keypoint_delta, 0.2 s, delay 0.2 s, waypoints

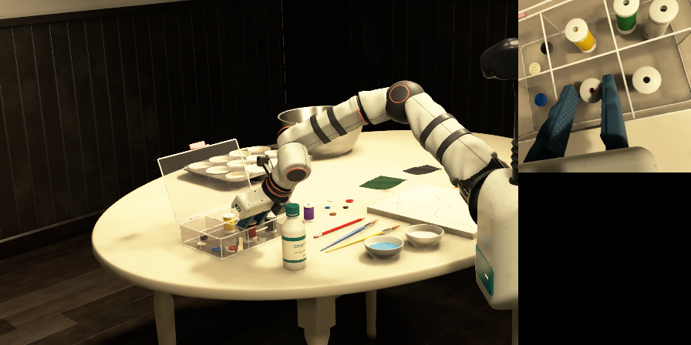R -39 593 1670, -44 76 47, 73 0 68, 36. Camera 638, -1 28 96, 100 5 0

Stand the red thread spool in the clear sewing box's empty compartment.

R502455502471499474531500527
